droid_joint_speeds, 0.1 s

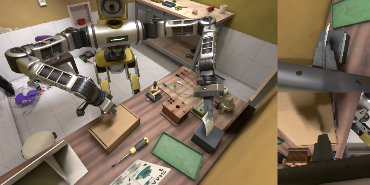R joints 103 41 -104 95 -60 68 -75, 453 -99 96, -9 42 -90, -85 -50 -15, 0. L joints 115 58 -121 96 -107 33 -22, 615 280 146, 76 -20 -62, -65 -36 -67, 0. Torso joints 218. Base. Camera 864 -108 647, -65 20 -73, 28 96 2

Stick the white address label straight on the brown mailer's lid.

[0.00, 0.00, 0.00, 0.00, 0.00, 0.00, 0.00, 1.00, 0.00, 0.00, 0.00, 0.00, 0.00, 0.00, 0.00, 1.00, 0.000, 0.000, 0.000, 0.00]
